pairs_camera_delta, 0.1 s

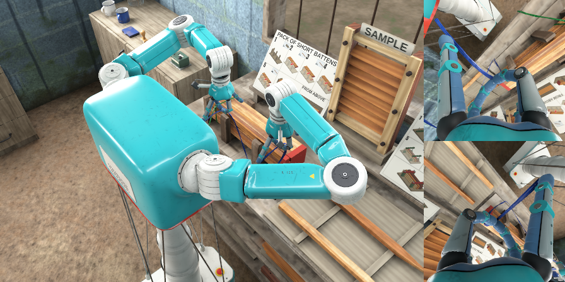R 210 17 1186, 11 67 74, -62 -53 58, 0, tips 0 -4 111, 87 0 116, 0 7 111, -79 0 120. L 37 -105 1329, 6 70 71, -59 -55 60, 0, tips 0 6 111, 83 0 118, 0 -5 110, -83 0 119. Base. Camera 2093, -6 -70 -71

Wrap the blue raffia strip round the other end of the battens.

R: position x=+39 y=+7 z=-23 rotation rx=+1.4 ry=+1.0 rz=-1.8 grip=+1 thumb thumb_x=+0 thumb_y=+3 thumb_z=-2 index index_x=+0 index_y=+0 index_z=+0 middle middle_x=+0 middle_y=-5 middle_z=-3 ring ring_x=+0 ring_y=+0 ring_z=+0 | L: position x=+12 y=+9 z=-15 rotation rx=+0.0 ry=+0.6 rz=+0.5 thumb thumb_x=+0 thumb_y=-3 thumb_z=-2 index index_x=+3 index_y=+0 index_z=-2 middle middle_x=+0 middle_y=+3 middle_z=-2 ring ring_x=-3 ring_y=+0 ring_z=-2
